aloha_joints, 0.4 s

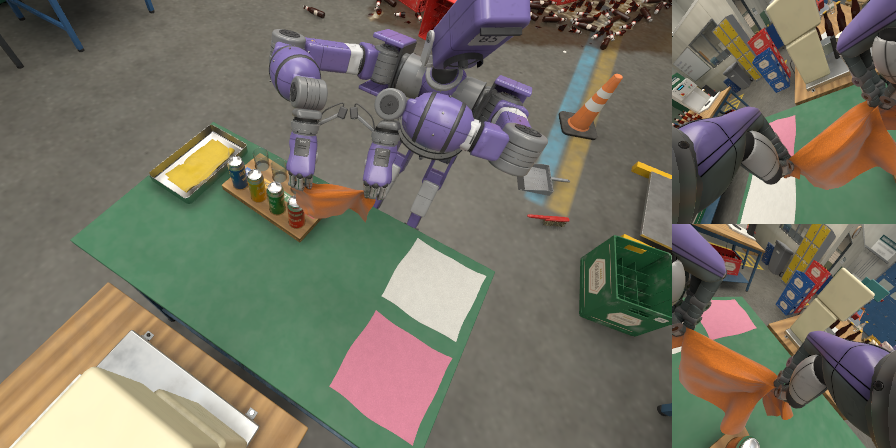R joints 134 46 -89 96 -92 70 -151, 569 -141 317, 0 0 -100, 92 40 0, 0, tips 14 35 123, 21 45 124, 4 45 125, -13 47 122. L joints 139 17 -91 99 78 -102 101, 504 1 318, 1 1 -100, -92 -39 -1, 0, tips 16 -37 123, 17 -49 125, 5 -41 123, -13 -47 122. Torso joints 444. Base. Camera 1032 174 1035, -48 -23 -85, -52 85 6
[2.434, 0.290, -1.583, 1.735, 1.363, -1.779, 1.770, 0.00, 0.016, -0.037, 0.123, 0.017, -0.049, 0.125, 0.005, -0.041, 0.123, -0.013, -0.047, 0.122, 2.339, 0.809, -1.554, 1.677, -1.611, 1.230, -2.632, 0.00, 0.014, 0.035, 0.123, 0.021, 0.045, 0.124, 0.004, 0.045, 0.125, -0.013, 0.047, 0.122, 0.444, 0.000, 0.000, 0.000]

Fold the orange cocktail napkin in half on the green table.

[2.435, 0.291, -1.582, 1.737, 1.363, -1.780, 1.771, 0.00, 0.017, -0.052, 0.117, 0.019, -0.035, 0.118, 0.005, -0.040, 0.122, -0.013, -0.047, 0.122, 2.340, 0.810, -1.554, 1.680, -1.612, 1.231, -2.630, 0.00, 0.017, 0.053, 0.116, 0.019, 0.035, 0.119, 0.005, 0.041, 0.121, -0.013, 0.047, 0.122, 0.444, 0.004, 0.010, -0.008]
